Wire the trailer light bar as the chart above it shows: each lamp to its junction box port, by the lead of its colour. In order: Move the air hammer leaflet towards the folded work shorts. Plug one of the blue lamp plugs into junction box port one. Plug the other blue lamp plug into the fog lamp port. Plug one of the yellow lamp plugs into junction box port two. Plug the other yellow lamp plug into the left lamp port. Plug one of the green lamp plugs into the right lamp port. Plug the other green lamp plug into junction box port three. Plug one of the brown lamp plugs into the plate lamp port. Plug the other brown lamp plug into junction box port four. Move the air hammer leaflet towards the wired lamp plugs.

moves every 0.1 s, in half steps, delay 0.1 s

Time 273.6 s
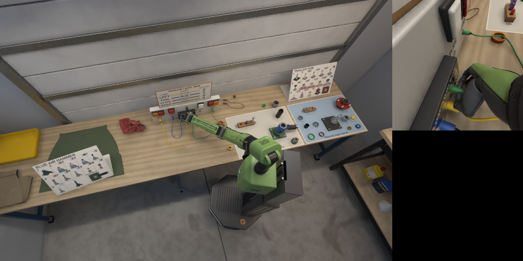C563 R479888484450578539587545521001t514536604i519559607m506545563r490543556e545846427

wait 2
R495500511
R498504504498500499500t505515493
Rt504509496i501488493m500500502r500499502
R498504505t503499501i499500498m500500506r500499505
Rt502491503i499509501m500499510r500497507
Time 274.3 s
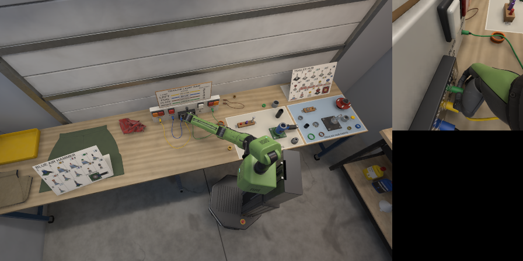C563 R480888483451578539587545520001t515536604i519559607m506545563r490543556e545846427

Rt502490503i499510501m500497506r500498507
Rt501490502i498510501m500499504r500499505
Rt500496500i499504500m500500504r500500503
Rt500499499i499500500
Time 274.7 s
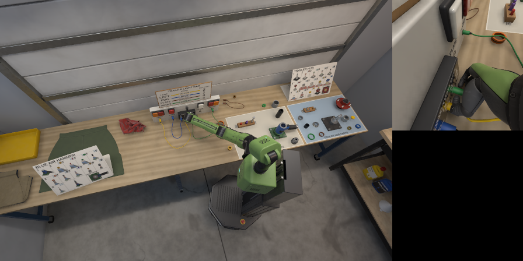C563 R480888484451578539587545520015t517526607i517569608m506543570r490540564e545846427

R500500500500500500500i500499500m500501504
R507490494501500498500i500499500m500501505
R515480485502500496500m500501505
R518474479503496497500m500500501
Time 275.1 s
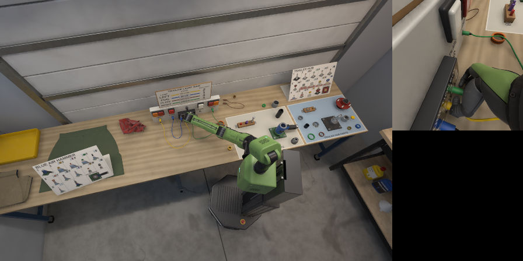C563 R480887484451578539587544521017t517525606i517569608m506543574r490540566e546846427

R519476476507492499500m500500499
R518482475510488502500m500500498
R513490475509486504500
R511492474509484504500
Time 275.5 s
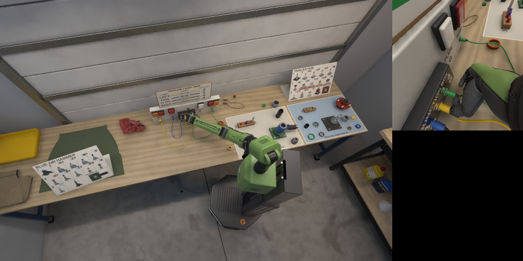C563 R483883479450577540587543526017t517525606i517569608m506544575r490540566e552849427

R509492474509484504500
R509492475507488505500
R508494477505490504500
R506496481505490504500
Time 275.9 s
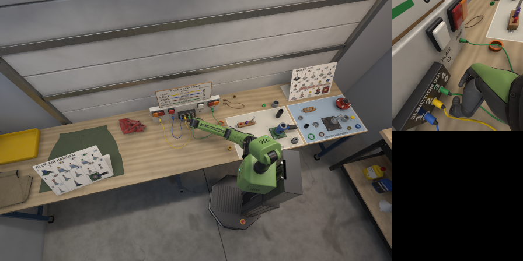C563 R486881473443572538581544539017t517525606i517569608m506544575r490540566e560853427

R505498485504492502500
R502498490502496501500
hold
hold
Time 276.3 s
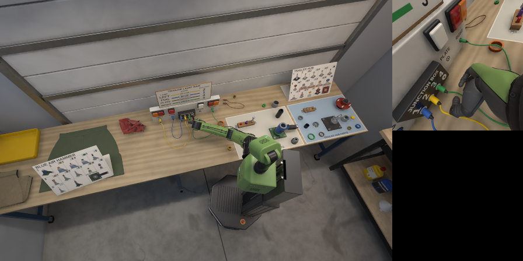C563 R487880470439570537578544544017t517525606i517569608m506544575r490540566e564854427

hold
hold
R493490486501490498500
R482480472501480498500
R473476457499470497500
